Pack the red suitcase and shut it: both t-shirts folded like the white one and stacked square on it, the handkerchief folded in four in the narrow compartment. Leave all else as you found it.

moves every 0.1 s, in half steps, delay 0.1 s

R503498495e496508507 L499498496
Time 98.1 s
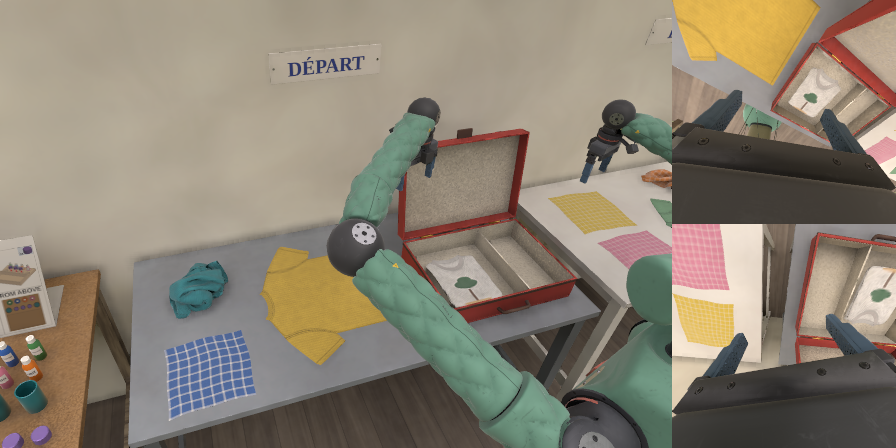C538 R718699574500600499421500439110e812684499 L563685539500600500579500561110e515650423

Re497502505 B501503499
B503509496
L497496495 B505518491
B508527487
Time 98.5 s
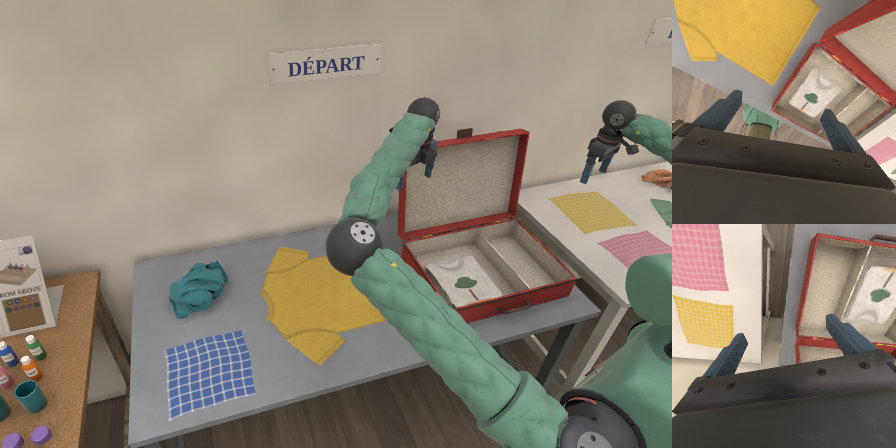C538 R718700573500600499420499440110e811683497 L563685540500600500579500561110e513650423

B511535483
R498496493 B514544479
B516551476
B518556474
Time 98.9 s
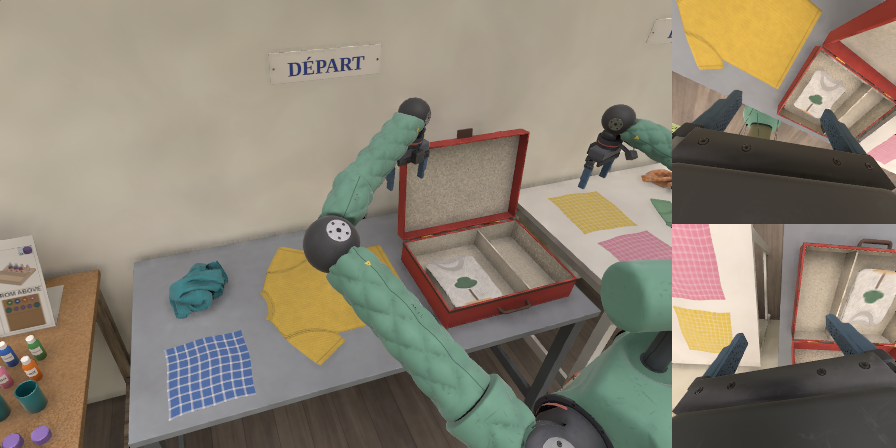C538 R713699564500600499417500444110e803683485 L555685539500600500583500556110e502650425

B519561472
R501498496 B520564470
B521567468
B522567469
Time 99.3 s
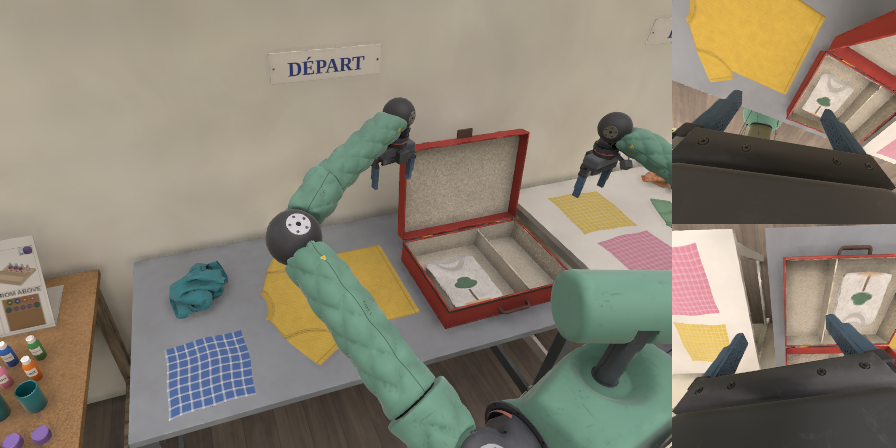C538 R702699549500600499412500453110e782683459 L544685539500600500588500548110e477650432

B521566470
B521564470
B519560471
B518556473
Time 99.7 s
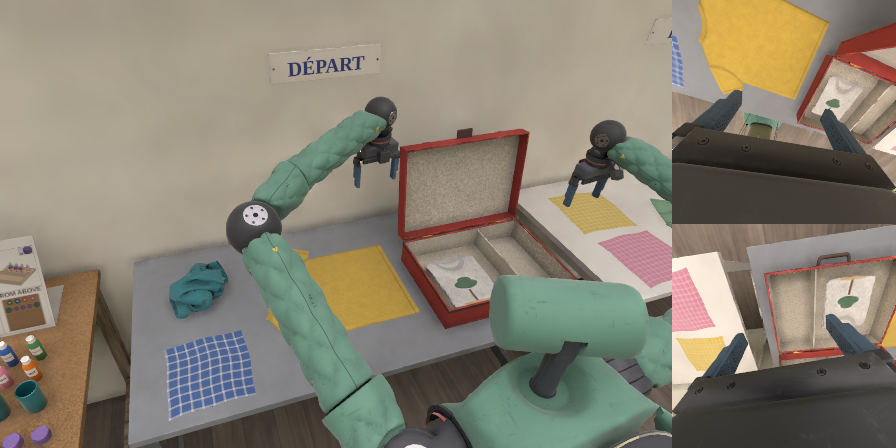C538 R692699537500600499408500460110e767684444 L533685540500600500591500541110e461650438

B516550476
B514545479
R502498492 B511537483
B508528487
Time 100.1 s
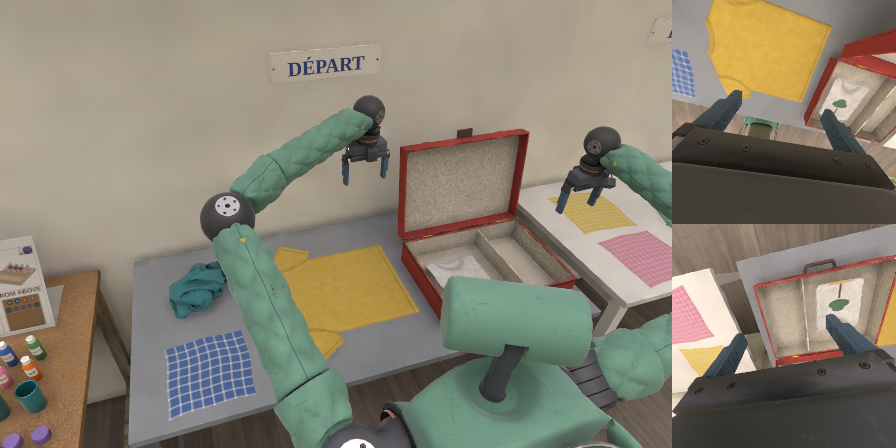C538 R684699528500600499406500466110e751683428 L525685542500600500594500534110e446650445

R504498491 B506519491
B503510495
hold
hold
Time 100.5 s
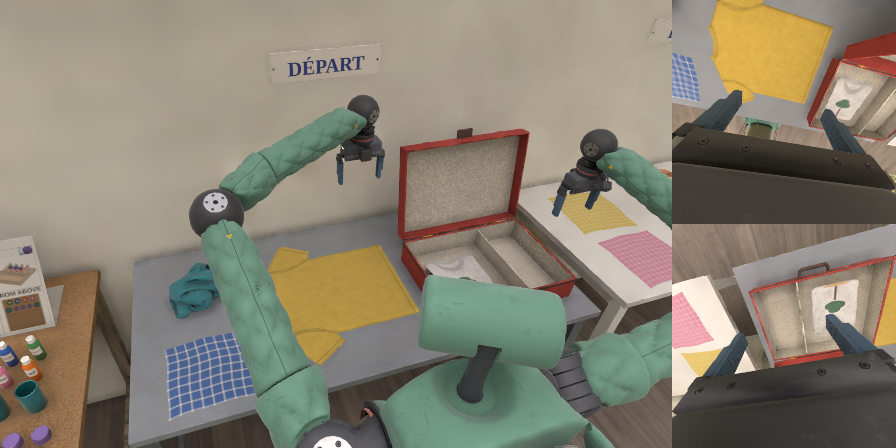C538 R681699525500600499405500468110e744683422 L523685542500600500595500532110e440650449

hold
hold
hold
hold
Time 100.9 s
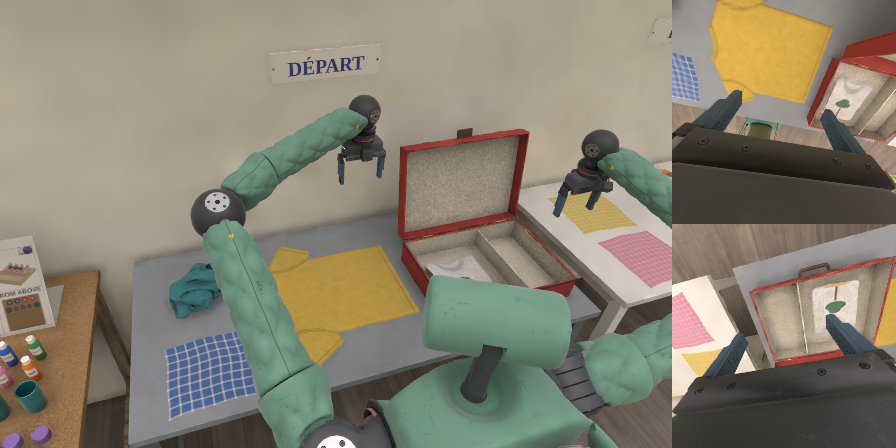C538 R681699524500600499405500468110e744683422 L523685542500600500595500532110e439650448

hold
hold
Re498504508
R499500494
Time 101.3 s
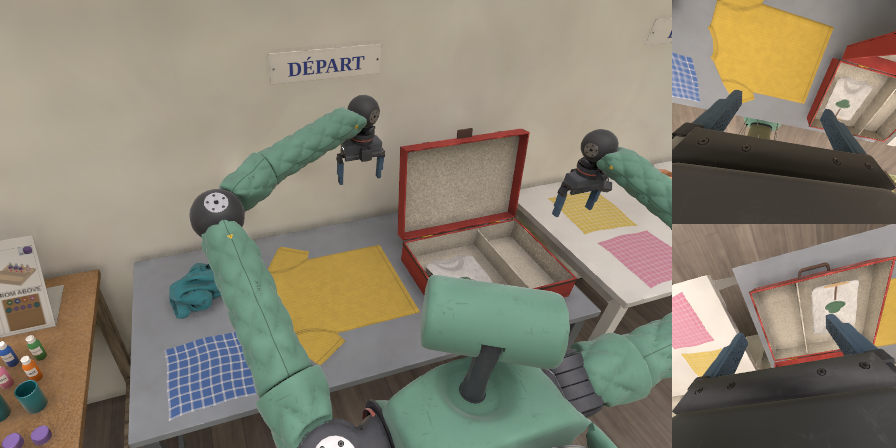C538 R681699525500600499405500468110e744683422 L523685542500600500595500532110e439650448

R496502493
R493506494500502500500
R493512496e498526518 L497498497
R491518496501502502500e497534520
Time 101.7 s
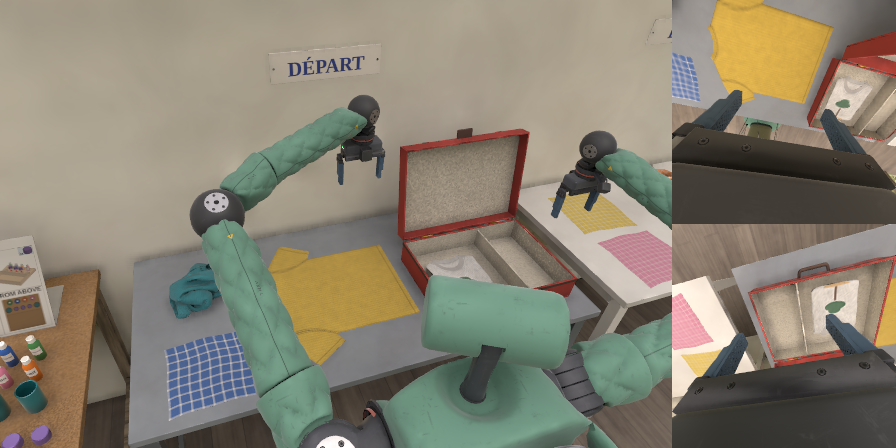C538 R680701525500600499405500469110e744682422 L523685542500600500595500532110e439650448

R488522497501504502500e497534520
R486524497501504502500e496544526
R480530497500504502500
R475532500501504502500
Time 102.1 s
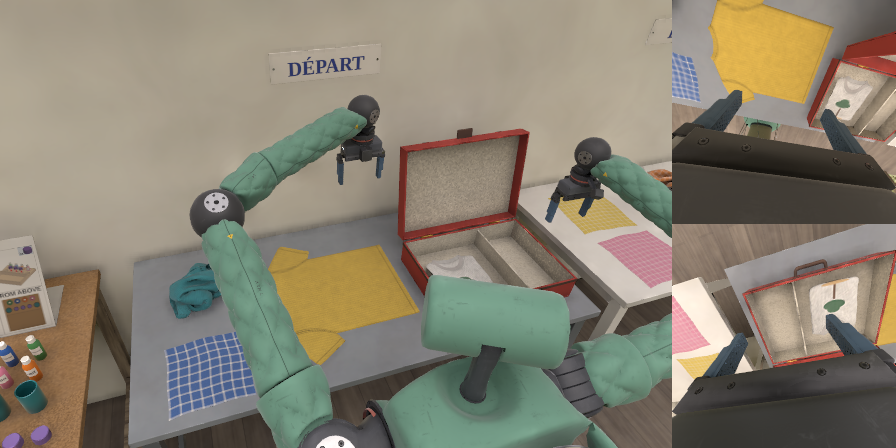C538 R677707525498600500404498472110e744687423 L523685542500600500595500532110e439650448

R469536501501504502500e494562535
R465538500501504502500e492572541
R459540500501504504500
R454540501501504504500
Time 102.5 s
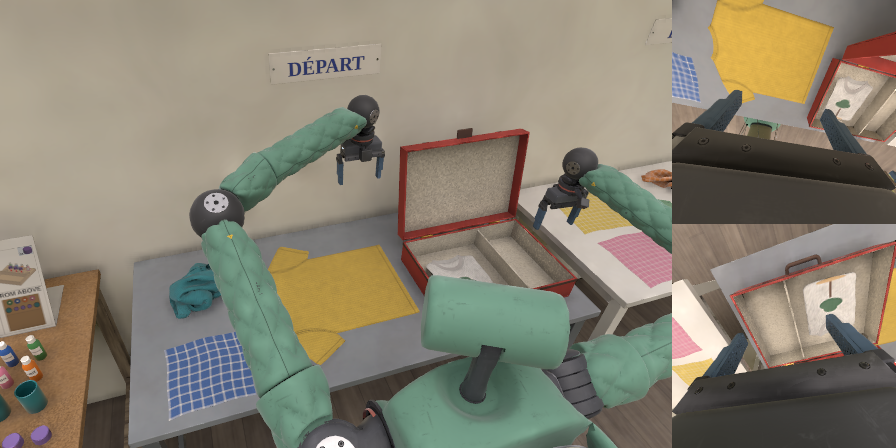C538 R670715526496600500403496475110e744693426 L523685542500600500595500532110e439650448

R448542502501504502500e485568546
R440542502501504502500e480566549 Le514508512
R436540501501504504500e478558548
R424540500e474560556
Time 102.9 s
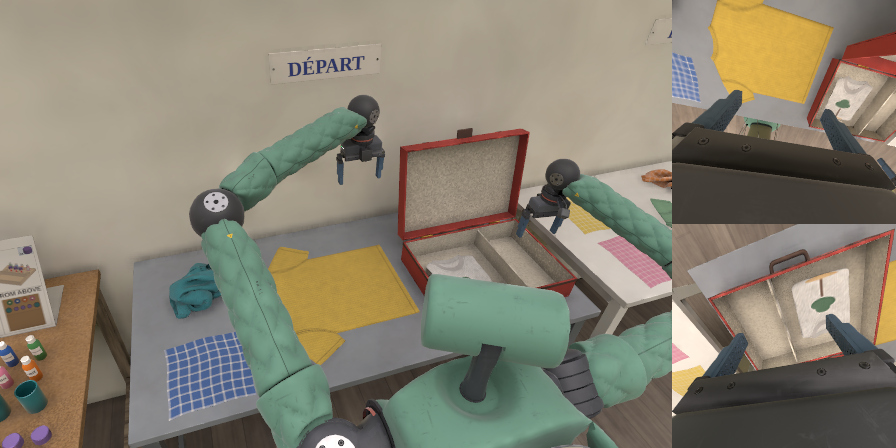C538 R660724527494600501403494477110e742701432 L523685543500600500595500532110e439650448

R418540499503502503500e472552555
R420534497503502503500e471544553
R415530494503500503500e469540554
R411526493503500503500e463534559
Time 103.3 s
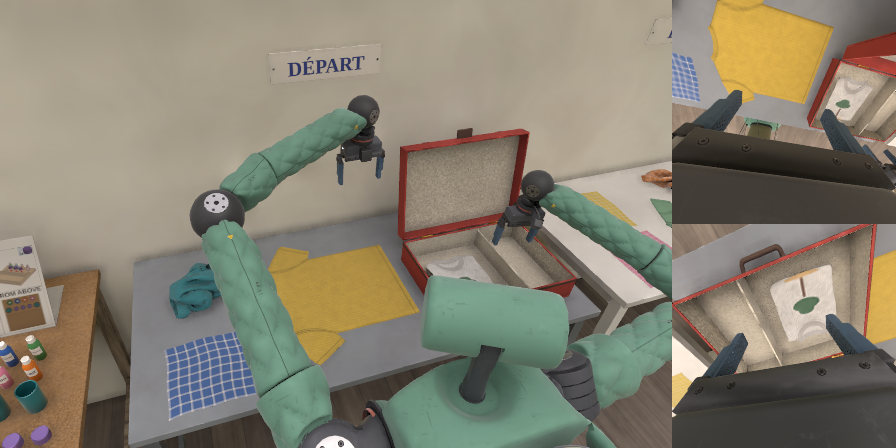C538 R643733528492600503403493479110e737710442 L523685543500600500595500532110e439650448

R408526490503498503500e464528557
R406522490505498503500e459524560
R404518487506498501500e459518560
R410514482506498501500e457514558
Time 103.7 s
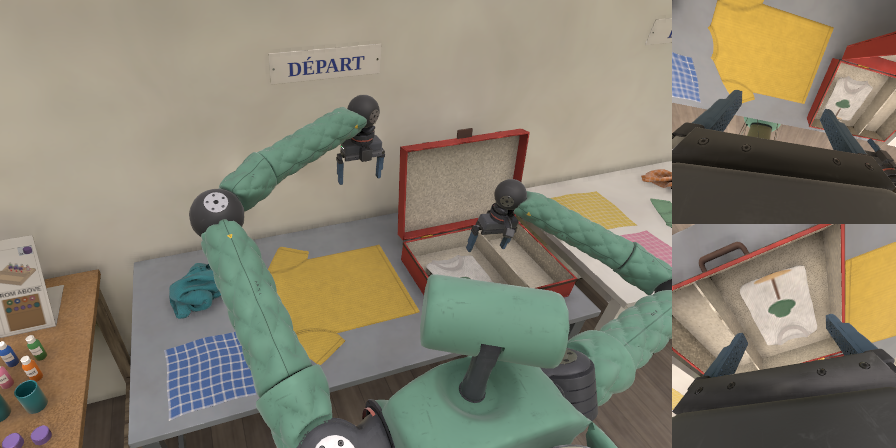C538 R621739526490599506403492477110e728716456 L523685542500600500595500532110e439650448

R408512480506498501500e455510557
R411510477506498501500e456504555
R415508476506496501500e459498552
R420506475506496501500e459496550
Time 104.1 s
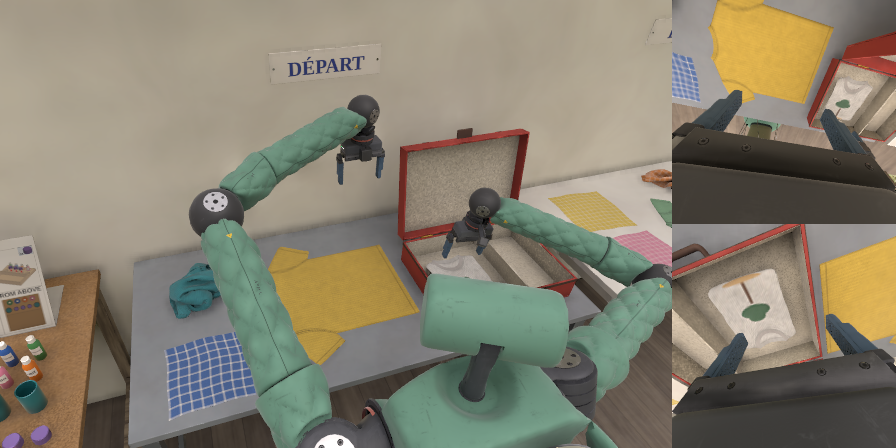C538 R604742523490599510403493476110e722716464 L523685542500600500595500532110e439649448

R420504473506496499500e457492551
R427502470506496499500e453488548
R431500469506496499500e459484544
R439500471508498500500e462484538
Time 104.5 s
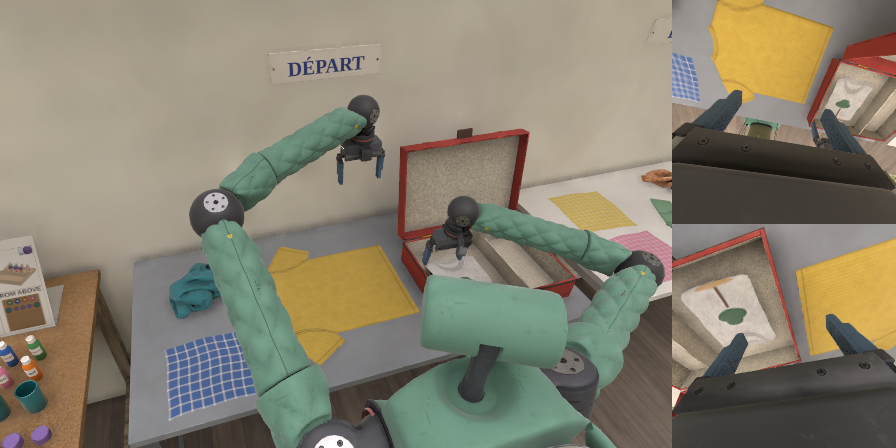C538 R588744517490598514404494473110e713713475 L523685543500600500595500532110e439650448

R445500472506498499500e463482536
R451502472507496498500e463482534
R455500473e463482532
R460500476504498499500e469484527
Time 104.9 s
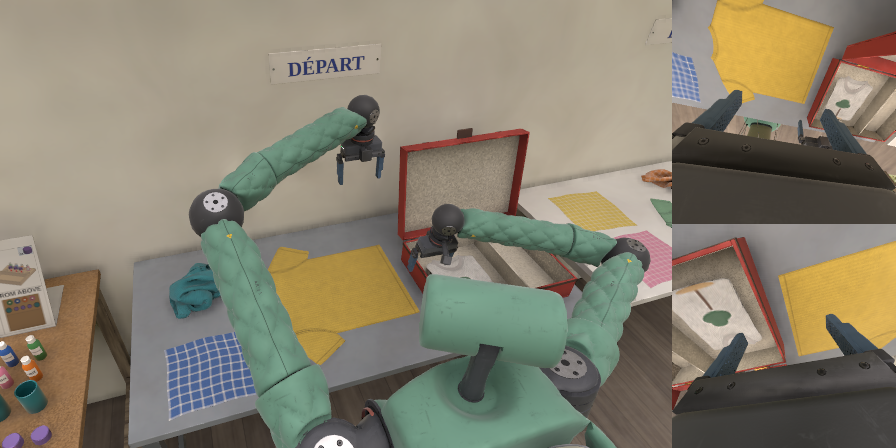C538 R576745512491598519405497470110e705708482 L523685542500600500595500532110e439649448

R466498478506498499500e472478522
R470498478506498499500e473480520
R476498480504498499500e477484519
R479502483502498499500e478492515
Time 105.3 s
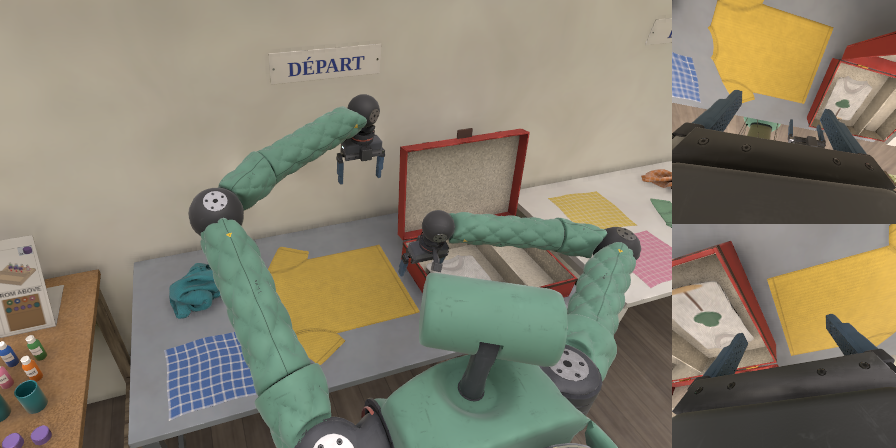C538 R569745507491597523405499469110e698702488 L523685542500600500595500532110e439649448

R483498486502498499500e485494513
R488496489e487496509
R492498492502500500500e490498506
R493498494e493496504
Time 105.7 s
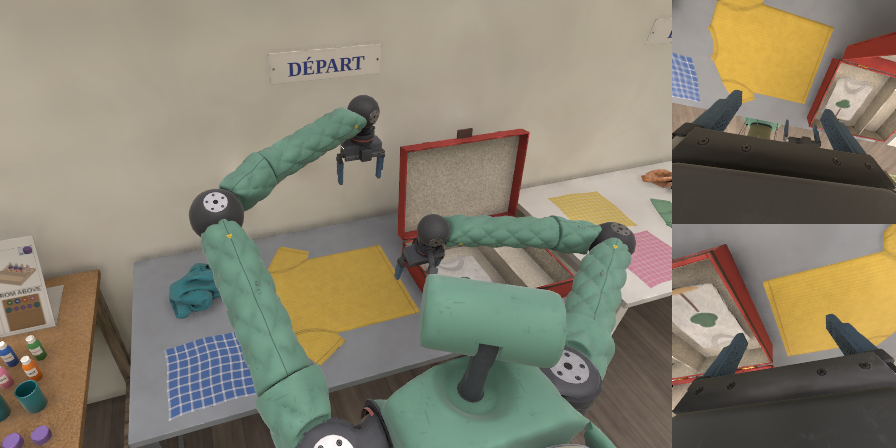C538 R566745505492597524405500468110e696701489 L523685543500600500595500532110e439649448

R497498495e495504503
hold
hold
hold
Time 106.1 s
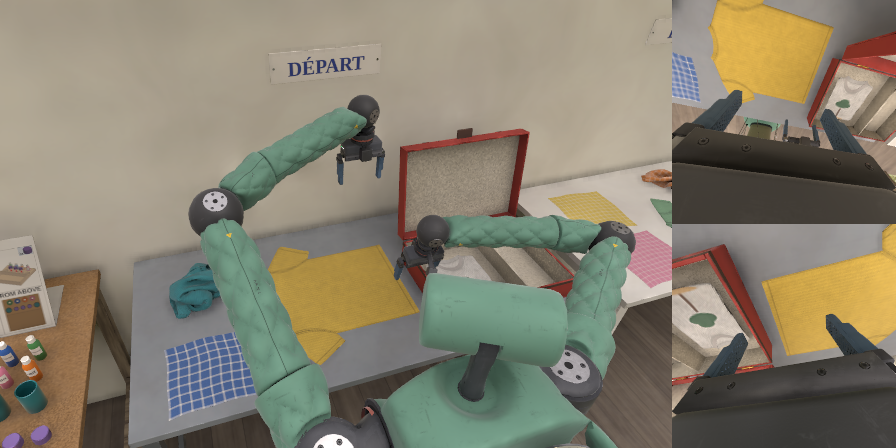C538 R566746505491597525405500468110e696700490 L523685542500600500595500532110e439649448

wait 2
R497494495 L499496496
R498494493
R497494495
hold
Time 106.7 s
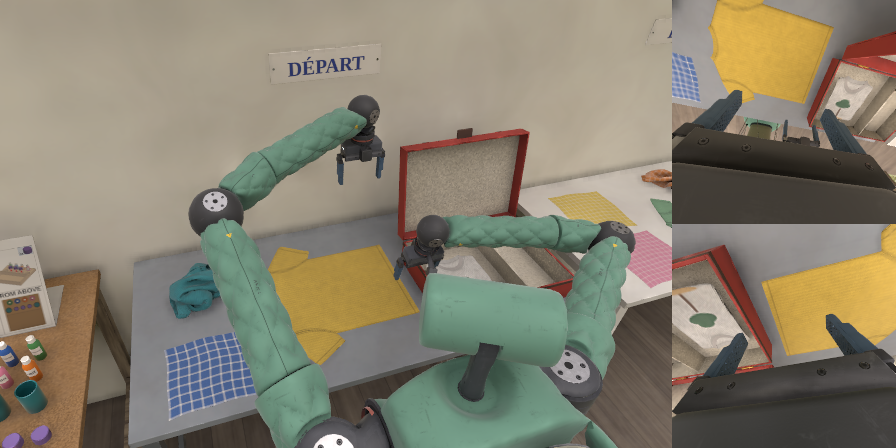C538 R566745505491597524405500468110e696700490 L523685542500600500595500532110e439649448

hold
R499504498502500500497 L494512484502500500497
R499510498502500500492 L489532469506500501492
R499518498504500501500 L483552453508500502500
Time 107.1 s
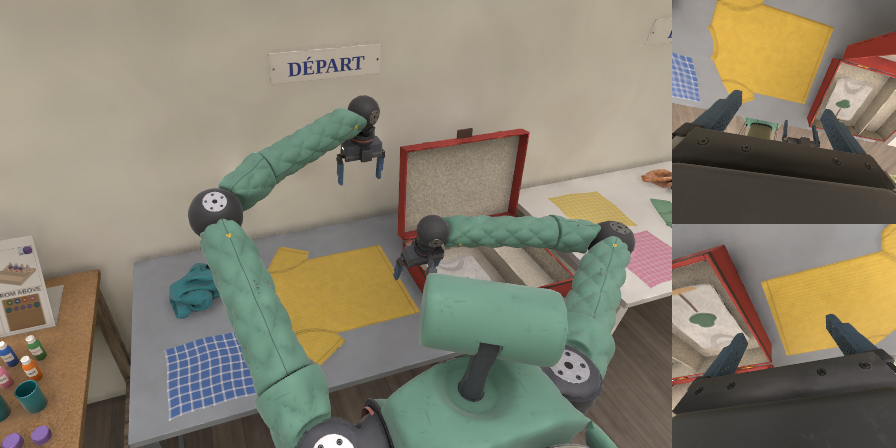C538 R566746505491596525405500468109e695700490 L522686541500600500595500532110e438649448

R500522500506500501494 L480564440510500502494
R502526500506500501500 L477572435511500505500
R501526502506500501495 L479574433511500505495
R501526502506500501500 L481574434512500503500e453530474
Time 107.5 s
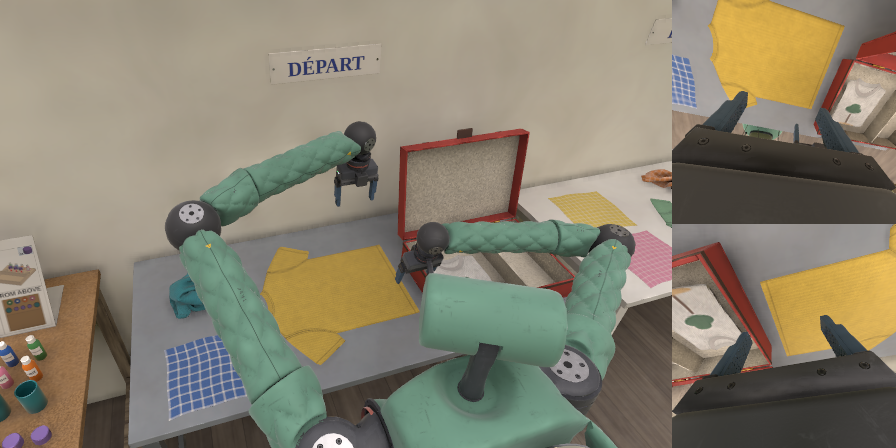C538 R566751505490596528405500468096e696703489 L518700531497600507595500532096e426654442

R500526500506500501495 L480572438510500502495e457528473
R500528500506500501500e504512499 L479572435510500502500
R500526502506500501494e502512499 L479572435510500502494
R500524502506500501500e502518499 L479570435511500505500
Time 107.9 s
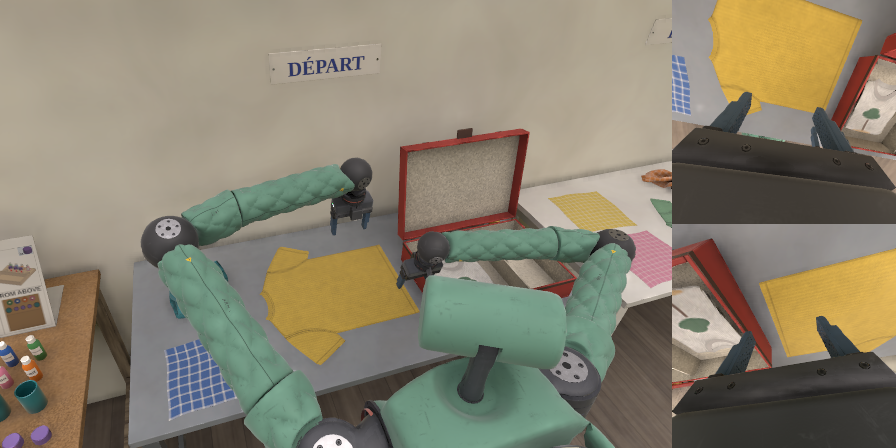C538 R566758506489594532405500468080e698706488 L514718516494598517595500532080e412660433

R500526500506500501495e502520499 L480572436511500505495
R502528500506500501500e502518499 L480576436510500502500
R500524502505500503494 L478570437510500502494
R500526502505500503500 L479574435512500503500
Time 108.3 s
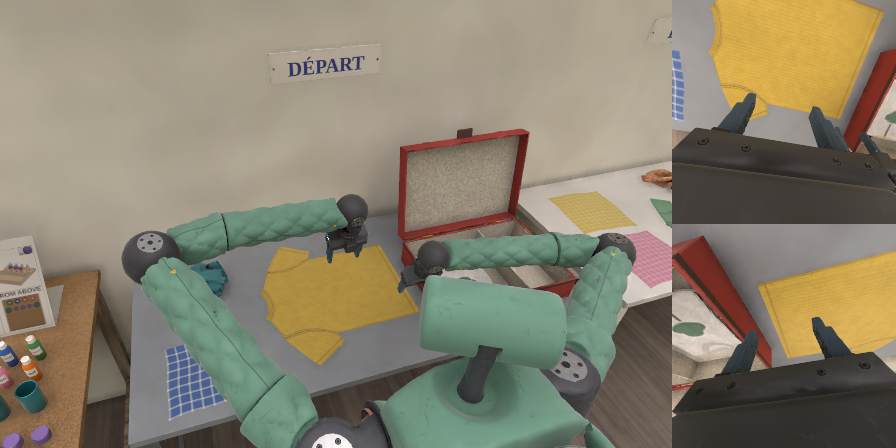C538 R567764507488592536405500468069e699709487 L510735502492597525595500532069e404666426

R500524500506500501495 L480572438511500505495
R502526500506500501500 L480572436509500504500
R501526502506500501495 L479572435509500504495e475538484
R500526502506500501500 L478572437512500503500e476540482
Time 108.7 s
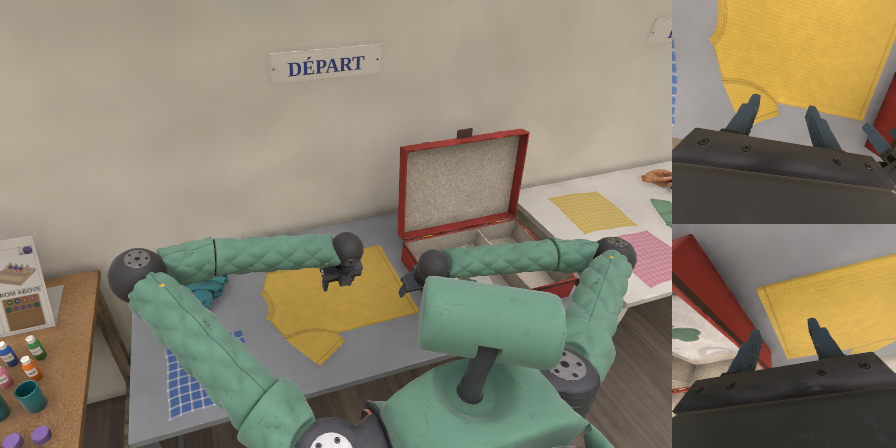C538 R567770507486591539405500468064e700712486 L506749491489594532595500532064e399672423

R500526500506500501494 L479574435512500503494
R500526500506500501500 L479574435512500503500
R501526502508500502495 L480572438511500505495
R501528502 L480574436509500504500
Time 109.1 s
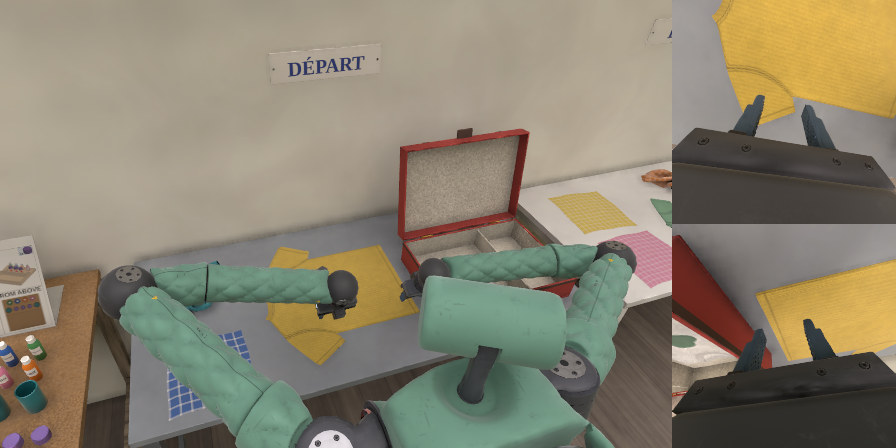C538 R567776508485589543405500468053e700715486 L501765478487591540595500532053e393681418

R500524500505500503497 L481570440509500504497e484554488
R500518500 L483556451510500502500e487544487
R500514500504500501500 L487540462
L493520478504500501500
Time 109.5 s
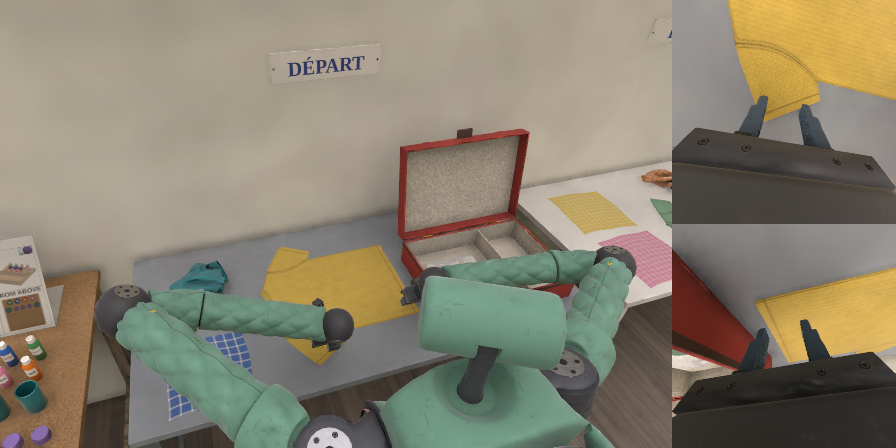C538 R568782509484587546405500468045e701718484 L497781465484587547595500532045e389693415

R499500498
R500498498
hold
hold
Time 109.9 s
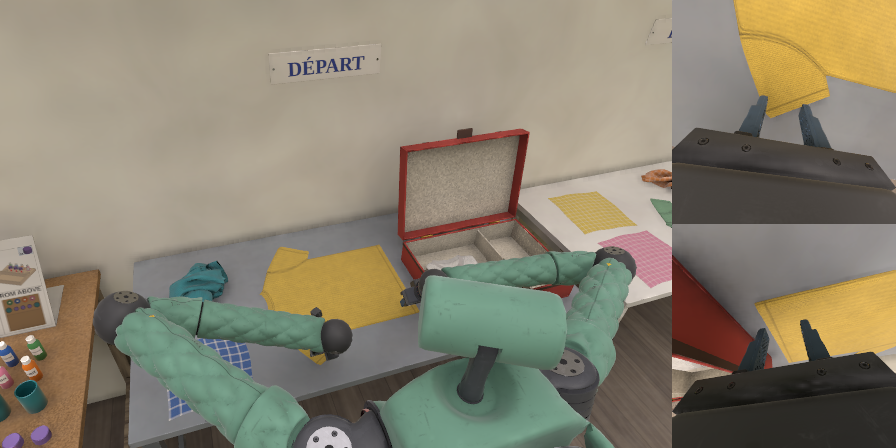C538 R568783509484587547405500468045e701719484 L497783463484586548595500532045e389694414

hold
L499496498
L497496497
hold
hold
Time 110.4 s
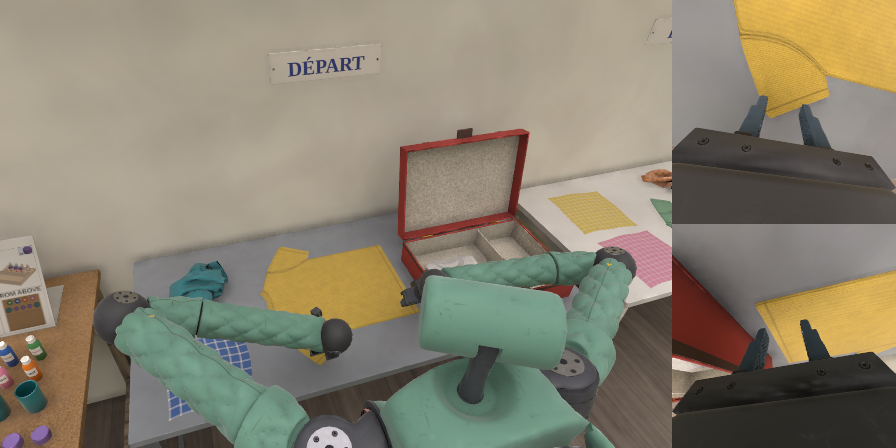C538 R568783509484587547405500468045e701719484 L496782463484586548595500532045e389694414

hold
R498514500 L496514499
R498532501 L493532502
R498538500 L495540503
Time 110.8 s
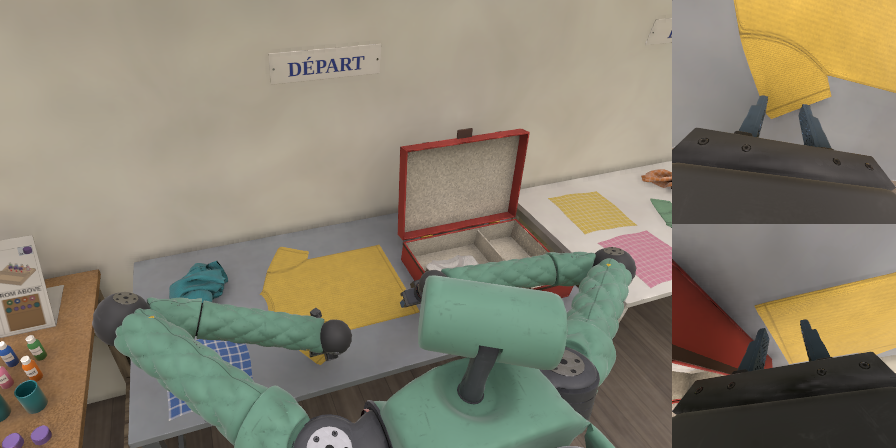C538 R568785509484587547405500468045e701719484 L496785463484586548595500532045e389695414

R498534500 L498536500
R499526498 L501526496
R499518496 L499520496
R501510496 L499512498
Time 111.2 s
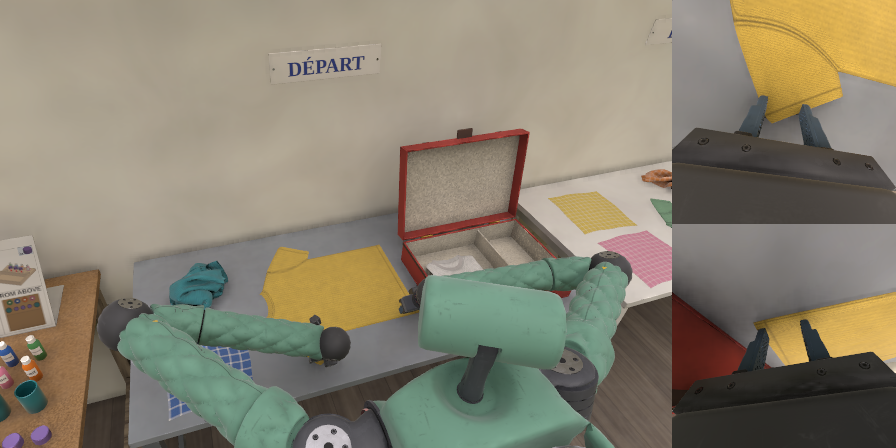C538 R567792510484587547405500468045e700723484 L496792464484586548595500532045e389701415

R500508498 L499508498
hold
hold
hold
R499502498500500500492 L500500500498500500492
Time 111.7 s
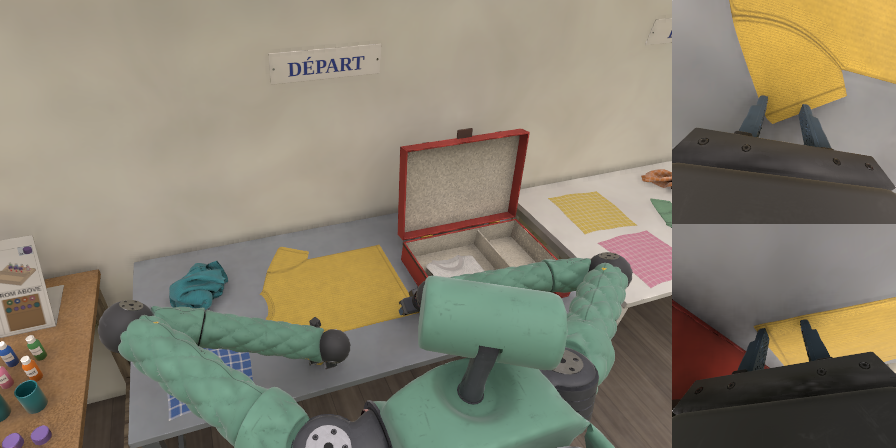C538 R567793510484587547405500468045e700724484 L496794463484586548595500532045e389702415

R499504498500500500490 L500502500498500500490
R499504498500500500490 L500500498500500500490
R499504498500500500497 L499500498500500500490
L499502498500500500497
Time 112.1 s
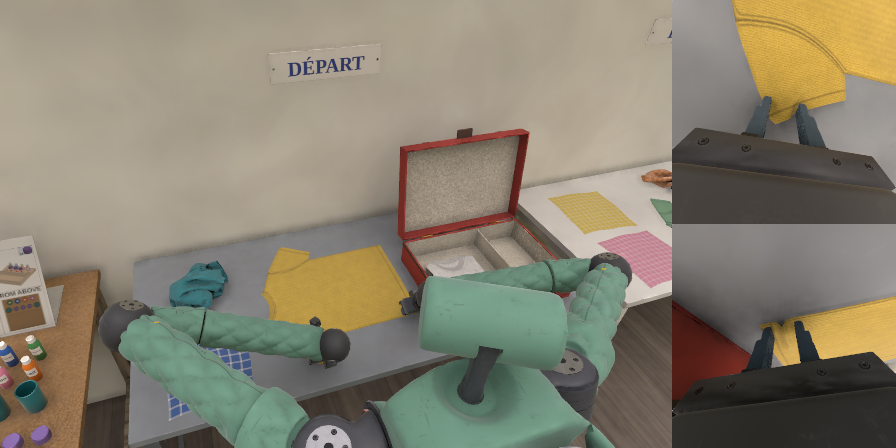C538 R567793509484586548405500468030e700724484 L496794464484587547595500532035e389702415

hold
R500504498498500500500
hold
hold
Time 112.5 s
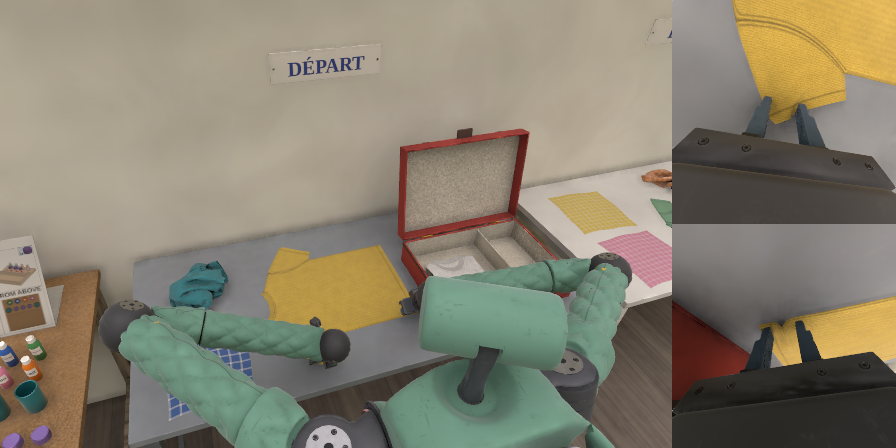C538 R567793509484586548405500468032e700724484 L496794464484587547595500532033e389702415

R500504498500500500490 L500500498500500500490
R500504500500500500490 L500500498500500500490
R500504498498500500490 L500500498500500500503
hold
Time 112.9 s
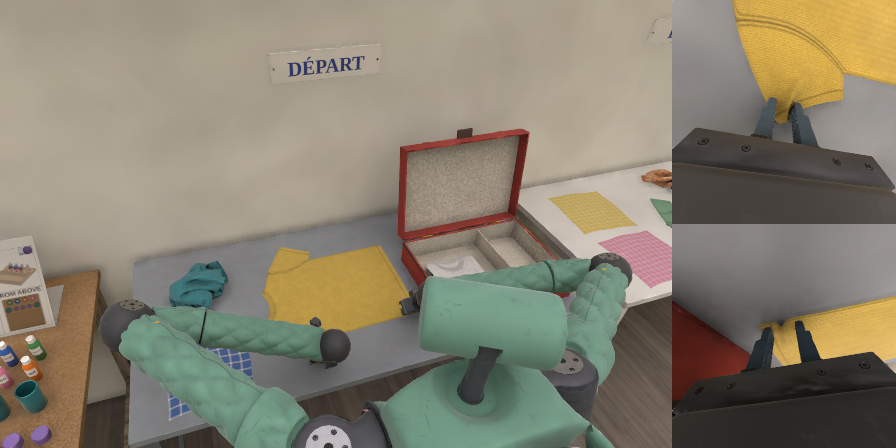C538 R567793510484586548405500468022e700724484 L496794464484586547595500532024e389702415

R499504498500500500495 L500500498500500498493
L499500498500500498490
L499500498500500500496
L499500498500500500503
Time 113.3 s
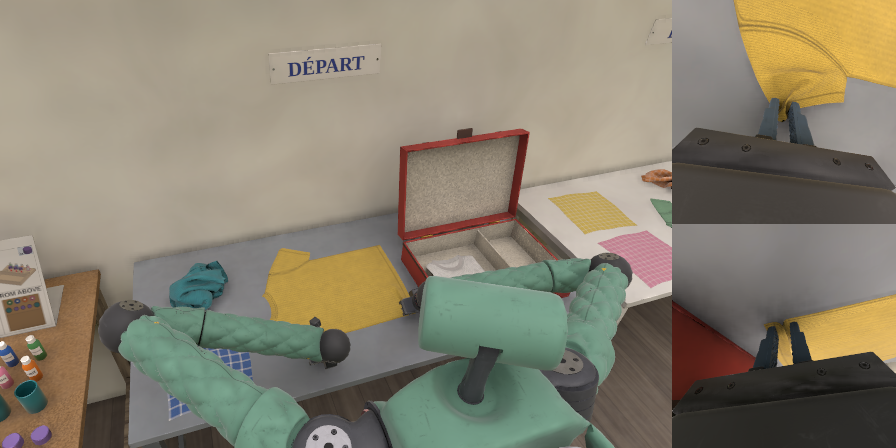C538 R567793510483586548405500468018e700724484 L496794464484586548595500532016e389702415

R500504498498500500500
R500504498498500500491 L499500498500500500491
R499504498498500500491 L500500498500500500491
R499504498500500500503
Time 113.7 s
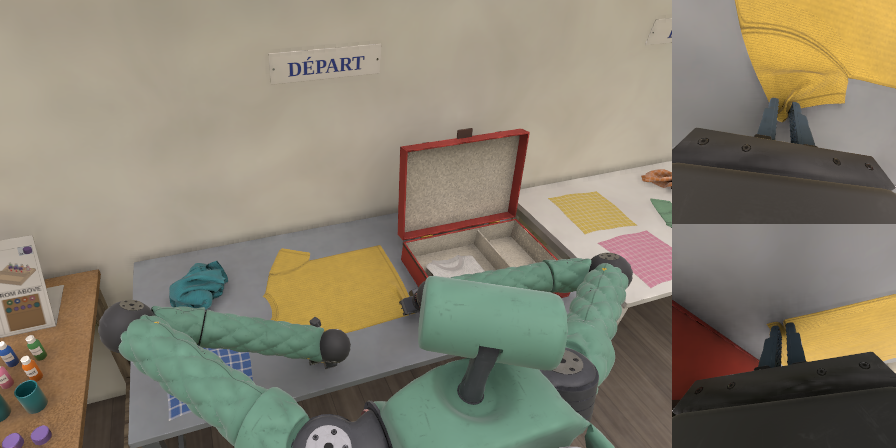C538 R567793510483586548405500468009e700724484 L496794464484586548595500532010e389702415

L499500498500500500503
R499504498498500500495 L499500498500500500495
R499504498498500500494 L499500498500500500494
R500504498500500500494 L500500498500500500494
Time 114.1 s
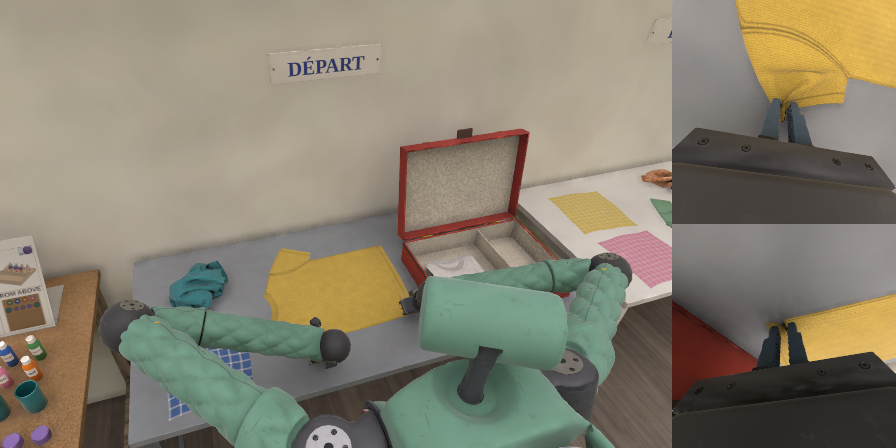C538 R567793510483586547405500468012e700724484 L496794464484586548595500532009e389702415

hold
hold
hold
R500504498499500498500
hold
